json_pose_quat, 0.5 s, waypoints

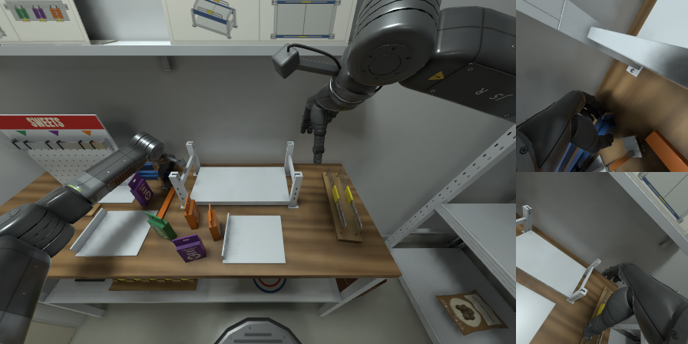R 455 -118 310, 0 0 -100, 100 0 0, 96, tips 15 -12 123, 21 106 124, 4 106 125, -13 107 122, -28 104 102. L 654 392 21, -8 41 -91, -98 11 14, 38, tips 15 -20 125, 21 -75 125, 4 -72 126, -13 -73 121, -28 -75 109. Base. Head 0 37. Camera 130 1 523, 73 0 -68, 0 -100 0
{"right": {"position": [0.455, -0.118, 0.310], "rotation": [0.001, -0.707, -0.707, 0.001], "gripper": 0.096, "thumb": [0.015, -0.012, 0.123], "index": [0.021, 0.106, 0.124], "middle": [0.004, 0.106, 0.125], "ring": [-0.013, 0.107, 0.122], "little": [-0.028, 0.104, 0.102]}, "left": {"position": [0.654, 0.392, 0.021], "rotation": [0.103, -0.640, 0.739, 0.185], "gripper": 0.038, "thumb": [0.015, -0.020, 0.125], "index": [0.021, -0.075, 0.125], "middle": [0.004, -0.072, 0.126], "ring": [-0.013, -0.073, 0.121], "little": [-0.028, -0.075, 0.109]}, "base": [0.000, 0.000, 0.000], "head": [0.000, 0.650]}

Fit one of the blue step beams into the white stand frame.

{"left": {"position": [0.654, 0.397, 0.020], "rotation": [0.051, -0.646, 0.748, 0.141], "gripper": 0.039, "thumb": [0.015, -0.021, 0.125], "index": [0.022, -0.077, 0.126]}, "head": [0.000, 0.649]}
